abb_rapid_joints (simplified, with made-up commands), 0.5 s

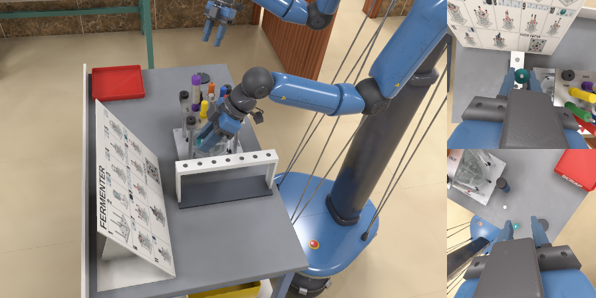R joints 25 2 112 23 -101 -57, 474 -302 228, 33 27 -90, 64 -77 0, 40. L joints -4 8 100 1 -75 -2, 603 177 220, 54 -5 -84, -10 -99 0, 29. Torso joints 834. Base. Camera 778 896 959, -21 -66 -72, -97 24 7
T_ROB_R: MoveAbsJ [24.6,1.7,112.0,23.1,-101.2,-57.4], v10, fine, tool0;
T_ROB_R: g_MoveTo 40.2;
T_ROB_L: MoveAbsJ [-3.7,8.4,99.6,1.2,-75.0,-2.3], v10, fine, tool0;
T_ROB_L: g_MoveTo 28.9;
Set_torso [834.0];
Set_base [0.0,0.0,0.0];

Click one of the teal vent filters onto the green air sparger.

T_ROB_L: MoveAbsJ [-18.9,5.8,112.5,-6.9,-86.2,11.3], v300, fine, tool0;
T_ROB_L: g_MoveTo 0.0;
Set_base [0.0,0.1,0.0];
